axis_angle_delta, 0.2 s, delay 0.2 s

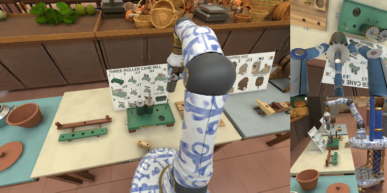R 525 -58 307, 1 -1 -100, 22 98 -1, 48, tips 0 -34 146, 27 16 146, -26 14 146. Base. Head -5 48. Camera 20 144 722, 67 -6 -74, -9 -100 0

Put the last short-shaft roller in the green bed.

position: -4.2 6.0 -2.6; rotation: 0.91 0.42 0.00 0.4; gripper: 3.3; thumb: 0.0 3.2 -1.5; index: -4.0 -2.3 -2.7; middle: 3.8 -2.0 -2.6
base: 0.0 0.0 0.0
